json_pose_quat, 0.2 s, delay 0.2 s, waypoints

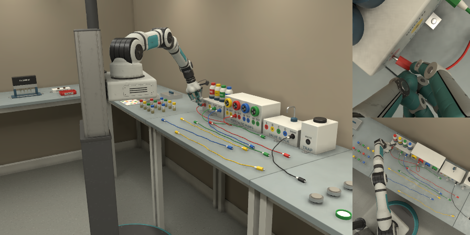R 572 552 62, 31 -6 -95, -95 3 -31, 20, tips 0 31 91, 9 -3 148, -4 -9 128, 7 -13 111, -8 1 147. Base. Camera -124 -1477 578, 25 93 -27, 96 -27 -3
{"arm": {"position": [0.572, 0.552, 0.062], "rotation": [0.093, -0.683, 0.712, -0.131], "gripper": 0.020, "thumb": [0.000, 0.031, 0.091], "index": [0.009, -0.003, 0.148], "middle": [-0.004, -0.009, 0.128], "ring": [0.007, -0.013, 0.111], "little": [-0.008, 0.001, 0.147]}, "base": [0.000, 0.000, 0.000]}

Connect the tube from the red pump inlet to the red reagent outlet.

{"arm": {"position": [0.577, 0.554, 0.063], "rotation": [0.093, -0.682, 0.714, -0.131], "gripper": 0.024, "thumb": [0.000, 0.028, 0.098], "index": [0.003, -0.002, 0.144], "middle": [-0.010, -0.013, 0.121], "ring": [0.011, -0.015, 0.103], "little": [-0.002, -0.001, 0.144]}, "base": [0.000, 0.000, -0.001]}
